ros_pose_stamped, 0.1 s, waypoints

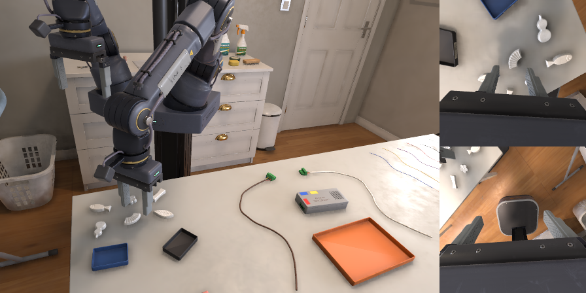R 444 24 233, 0 0 -100, 0 -100 0, 110. L 579 226 37, 0 0 -100, -13 -99 0, 48. Camera 1003 495 488, -84 -18 -51, -26 96 9
right_pose: {position: {x: 0.4445, y: 0.0242, z: 0.2328}, orientation: {x: 1.000, y: 0.000, z: -0.001, w: 0.000}}
right_gripper: {position: 0.1100}
left_pose: {position: {x: 0.5790, y: 0.2263, z: 0.0370}, orientation: {x: 0.998, y: -0.068, z: 0.000, w: 0.000}}
left_gripper: {position: 0.0477}

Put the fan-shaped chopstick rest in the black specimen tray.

right_pose: {position: {x: 0.4446, y: 0.0244, z: 0.2324}, orientation: {x: 1.000, y: 0.000, z: 0.000, w: 0.000}}
left_pose: {position: {x: 0.5824, y: 0.2252, z: 0.0178}, orientation: {x: 0.998, y: -0.063, z: 0.000, w: 0.000}}
left_gripper: {position: 0.0343}
